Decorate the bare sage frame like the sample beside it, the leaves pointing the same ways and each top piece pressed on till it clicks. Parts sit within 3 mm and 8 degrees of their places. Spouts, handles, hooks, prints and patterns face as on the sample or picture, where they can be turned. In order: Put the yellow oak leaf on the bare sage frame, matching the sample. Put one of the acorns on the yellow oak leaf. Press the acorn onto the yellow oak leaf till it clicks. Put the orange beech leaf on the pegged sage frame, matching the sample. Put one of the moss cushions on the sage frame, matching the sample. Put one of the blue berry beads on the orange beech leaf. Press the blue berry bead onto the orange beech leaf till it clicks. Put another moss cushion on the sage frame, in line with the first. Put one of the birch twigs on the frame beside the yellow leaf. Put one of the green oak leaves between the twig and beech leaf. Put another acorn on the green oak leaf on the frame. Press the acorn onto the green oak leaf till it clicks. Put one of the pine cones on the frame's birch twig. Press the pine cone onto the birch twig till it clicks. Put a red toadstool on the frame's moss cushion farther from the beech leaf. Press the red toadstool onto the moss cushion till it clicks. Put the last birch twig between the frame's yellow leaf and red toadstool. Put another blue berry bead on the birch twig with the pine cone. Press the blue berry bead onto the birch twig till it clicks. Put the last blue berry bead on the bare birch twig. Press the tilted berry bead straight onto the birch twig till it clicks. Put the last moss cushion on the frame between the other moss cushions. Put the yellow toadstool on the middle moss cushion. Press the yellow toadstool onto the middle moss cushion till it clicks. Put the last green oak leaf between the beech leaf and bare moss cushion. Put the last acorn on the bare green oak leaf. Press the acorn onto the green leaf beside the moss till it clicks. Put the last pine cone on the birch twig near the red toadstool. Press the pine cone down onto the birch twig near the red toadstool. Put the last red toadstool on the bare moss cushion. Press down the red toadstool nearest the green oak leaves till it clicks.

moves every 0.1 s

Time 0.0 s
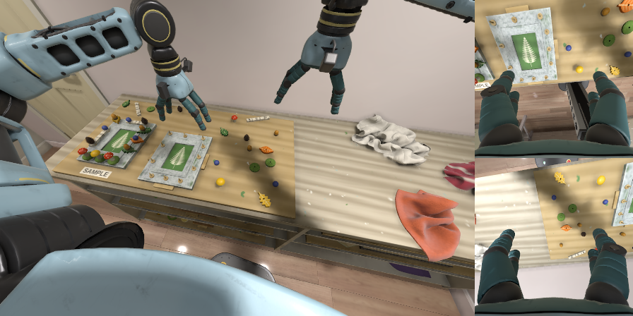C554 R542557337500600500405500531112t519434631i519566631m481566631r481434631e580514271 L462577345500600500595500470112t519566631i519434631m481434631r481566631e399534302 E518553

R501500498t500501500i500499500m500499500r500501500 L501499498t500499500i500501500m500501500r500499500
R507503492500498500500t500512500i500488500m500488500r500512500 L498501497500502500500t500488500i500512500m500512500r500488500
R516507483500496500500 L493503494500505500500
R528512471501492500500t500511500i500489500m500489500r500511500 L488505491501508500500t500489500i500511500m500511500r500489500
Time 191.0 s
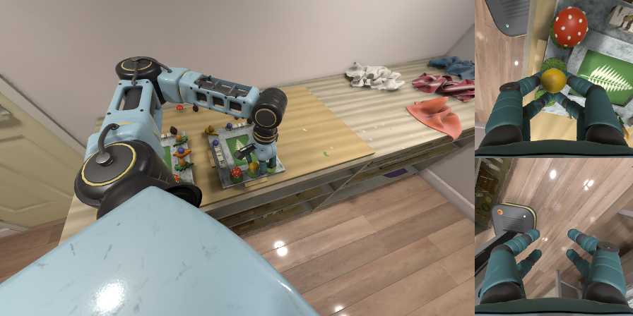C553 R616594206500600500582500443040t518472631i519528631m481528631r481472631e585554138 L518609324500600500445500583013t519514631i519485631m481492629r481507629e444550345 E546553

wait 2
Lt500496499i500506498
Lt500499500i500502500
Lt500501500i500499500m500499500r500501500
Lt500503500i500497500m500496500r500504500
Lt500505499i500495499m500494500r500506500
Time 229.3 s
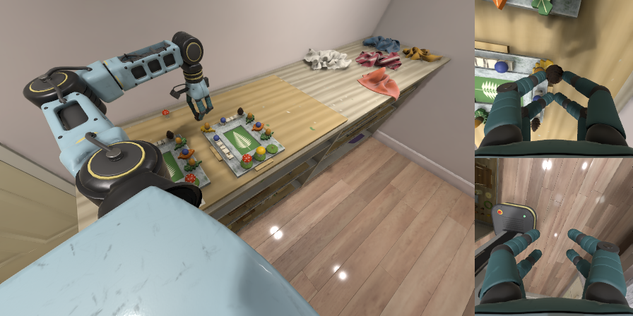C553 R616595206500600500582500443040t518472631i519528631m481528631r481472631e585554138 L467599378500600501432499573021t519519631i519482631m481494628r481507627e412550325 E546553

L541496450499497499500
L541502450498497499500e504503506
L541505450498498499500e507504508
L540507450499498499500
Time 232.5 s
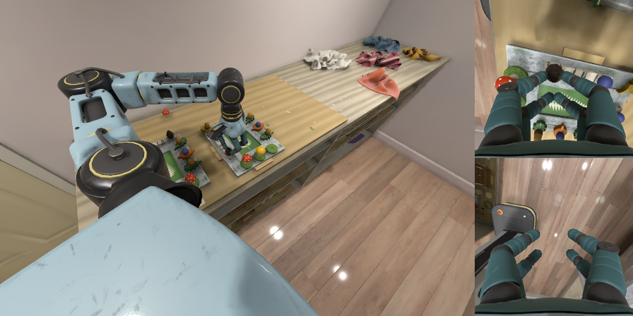C553 R616595206500600500582500443040t518472631i519528631m481528631r481472631e585554138 L496608344500600500427500569018t519518630i519483630m481493628r481507628e421552333 E546553

L499503500t500503500i500497500m500497500r500503500
Lt500505500i500495500m500495500r500505500
Lt500506501i500494501m500488502r500511502
Lt500506501i500494501m500487503r500512503
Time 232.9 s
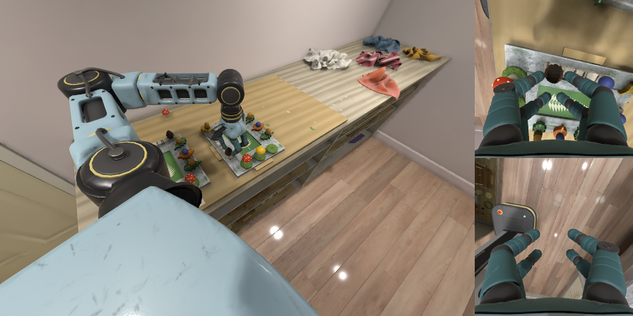C553 R616594206500600500582500443040t518472631i519528631m481528631r481472631e585554137 L496608344500600500427500569030t519524631i519478631m481486629r481514628e420552332 E546553

Lt500501501i500497501r500511503
L499498499i500499500m500493502
L499488499i500501500r500504501
L499479499t500495500i500505500m500504501r500496501
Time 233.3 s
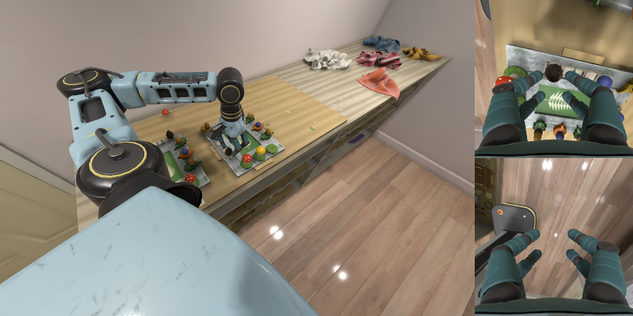C553 R616594206500600500582500443040t518472631i519528631m481528631r481472631e585554137 L496607344500600500427500569032t519524631i519476631m481478631r481522631e420552332 E546553

L499480499t500495500i500505500m500505500r500496500
Lt500495500i500505500r500495500
Lt500495500i500505500m500506500r500495500
Lt500495500i500505500m500505500r500495500
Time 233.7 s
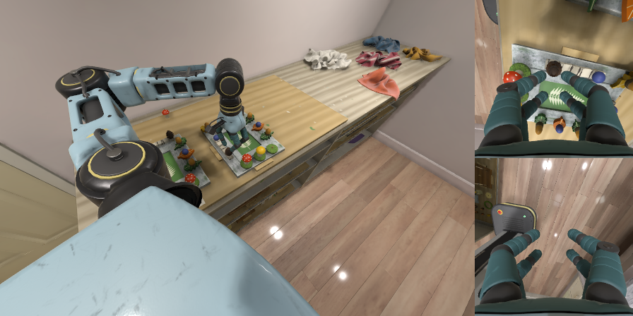C553 R616594206500600500582500443040t518472631i519528631m481528631r481472631e585554138 L496602344500600500427500569019t519517631i519482631m481484631r481517631e420551332 E546553

Lt500495500i500505500m500505500r500495500
Lt500495500i500505500m500505500r500495500
Lt500495500i500505500m500505500r500495500
Lt500495500i500505500m500505500r500495500
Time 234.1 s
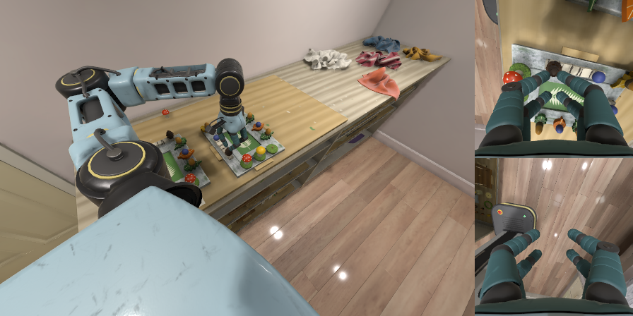C553 R616594206500600500582500443040t518472631i519528631m481528631r481472631e585554138 L496602344500600500427500569008t519511631i519487631m481490631r481511631e420551332 E546553

Lt500495500i500505500m500505500r500495500
Lt500495500i500505500m500505500r500495500
Lt500495500i500505500m500504500r500495500
L499500499t500498500i500503500m500501500r500498500
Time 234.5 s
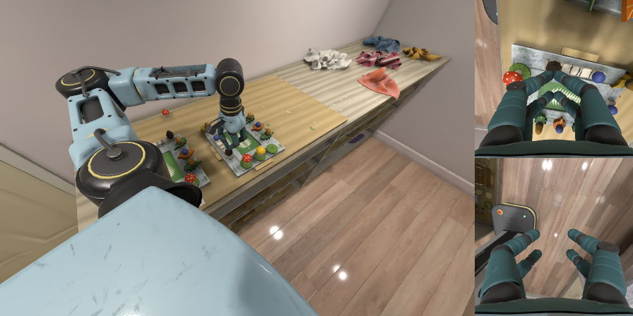C553 R616594206500600500582500443040t518472631i519528631m481528631r481472631e585554137 L496602344500600500427500569000t519506632i519492631m481493632r481507632e420551332 E546553

L499504499t500497498i500505497m500506497r500495497
L499508499t500495497i500507496m500509496r500492496
L499512500
L499514500t500496498m500508496
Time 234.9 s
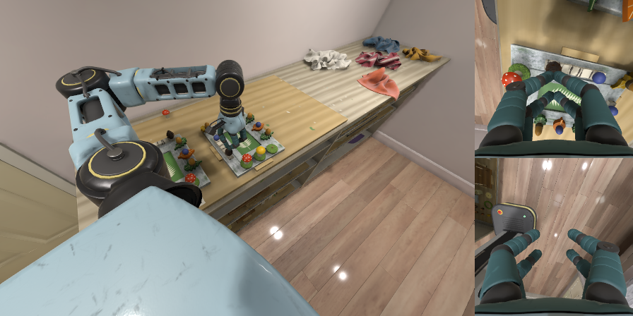C553 R616595206500600500582500443040t518472631i519528631m481528631r481472631e585554138 L496603344500600501427499569000t519506630i519493630m481494631r481506631e420552333 E546553

L500515500
hold
L499514500
hold
hold
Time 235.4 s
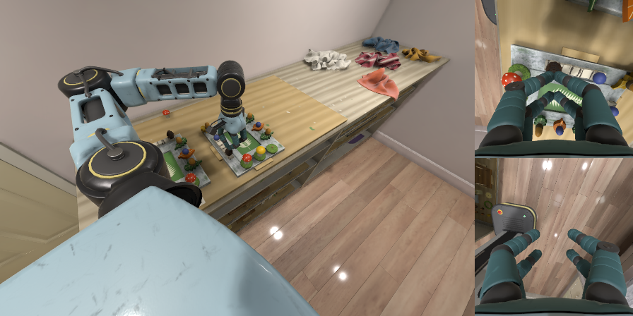C553 R616595206500600501582500443040t518472631i519528631m481528631r481472631e585554139 L496604344499600500427499569000t519507629i519493629m481494631r481506631e421552334 E546553

L499505500t500498500i500504499m500505497r500495497
L498497501t500508502i500493502m500493500r500506500
L493491505t500519502i500481502m500481500r500519500
L486486510t500521501i500478501m500477500r500523500
